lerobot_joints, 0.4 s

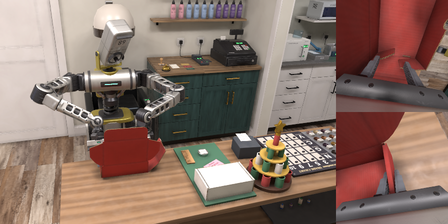R joints 103 27 -123 108 51 -58 97, 517 -98 42, 59 2 -81, 3 -100 -1, 15. L joints 91 25 -94 78 90 -86 -40, 522 114 78, 3 0 -100, -100 6 -3, 64. Torso joints 405. Base. Camera 1706 -111 906, -86 25 -44, 26 97 3
{"right_j1.pos": 102.9, "right_j2.pos": 27.1, "right_j3.pos": -123.2, "right_j4.pos": 108.1, "right_j5.pos": 51.3, "right_j6.pos": -57.9, "right_j7.pos": 97.5, "right_grip.pos": 13, "left_j1.pos": 90.9, "left_j2.pos": 25.3, "left_j3.pos": -94.0, "left_j4.pos": 78.4, "left_j5.pos": 90.1, "left_j6.pos": -85.6, "left_j7.pos": -40.1, "left_grip.pos": 58, "t1.pos": 404.8, "forward.pos": 0.0, "left.pos": 0.0, "turn_left.pos": 0.0}

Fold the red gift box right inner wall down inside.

{"right_j1.pos": 102.5, "right_j2.pos": 26.8, "right_j3.pos": -123.2, "right_j4.pos": 107.2, "right_j5.pos": 51.5, "right_j6.pos": -57.9, "right_j7.pos": 96.9, "right_grip.pos": 7, "left_j1.pos": 89.7, "left_j2.pos": 24.3, "left_j3.pos": -94.4, "left_j4.pos": 76.4, "left_j5.pos": 90.8, "left_j6.pos": -85.7, "left_j7.pos": -41.7, "left_grip.pos": 58, "t1.pos": 404.2, "forward.pos": -0.1, "left.pos": -0.1, "turn_left.pos": 0.0}
